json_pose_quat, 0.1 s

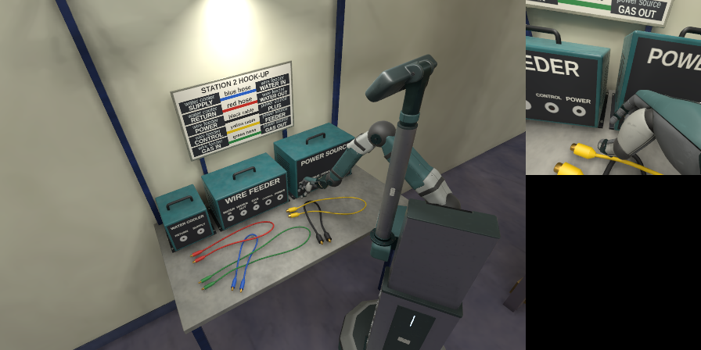R 223 604 966, -29 47 -83, 80 60 6, 21, tips 15 22 124, 15 72 126, 6 44 75. Base. Camera -875 186 1977, 69 40 -59, 44 -89 -10
{"arm": {"position": [0.223, 0.604, 0.966], "rotation": [0.247, -0.419, -0.860, -0.155], "gripper": 0.021, "thumb": [0.015, 0.022, 0.124], "index": [0.015, 0.072, 0.126], "middle": [0.006, 0.044, 0.075]}, "base": [0.000, 0.000, 0.000]}

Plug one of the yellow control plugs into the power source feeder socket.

{"arm": {"position": [0.221, 0.607, 0.922], "rotation": [0.251, -0.417, -0.858, -0.163], "gripper": 0.020, "index": [0.016, 0.071, 0.125]}}
